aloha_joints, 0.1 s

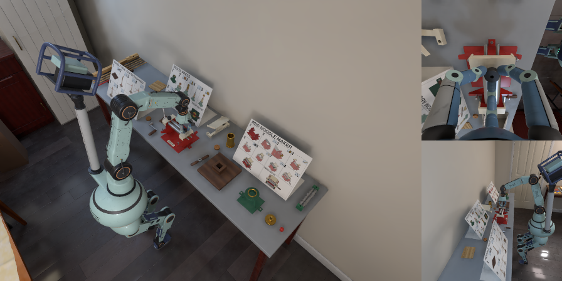R joints 4 6 102 2 61 -154, 425 -25 155, 0 2 -100, -86 52 1, 23, tips 0 -19 146, 17 10 146, -17 10 146. Torso joints 196. Base. Camera -255 -983 1396, 45 47 -76, 71 -70 -2
[0.071, 0.103, 1.786, 0.034, 1.071, -2.686, 0.16, 0.000, -0.019, 0.146, 0.017, 0.010, 0.146, -0.017, 0.010, 0.146, 0.196, 0.000, 0.000, 0.000]

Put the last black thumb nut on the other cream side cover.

[0.065, 0.111, 1.782, 0.025, 1.073, -2.675, 0.06, 0.000, -0.014, 0.144, 0.011, 0.006, 0.143, -0.009, 0.006, 0.143, 0.196, 0.000, 0.000, 0.000]
